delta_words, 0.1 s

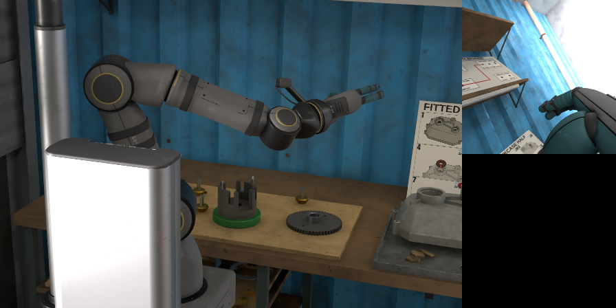R 248 361 1487, 32 10 94, 91 -32 -28, 81, tips 13 -10 103, 18 89 104, 3 90 105. Base. Camera 760, 1 31 95, 100 -2 0

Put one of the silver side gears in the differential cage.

R left 20 down 45 away 110 tipnear 25 ccw 18 tipright 11i500500500 B500500500
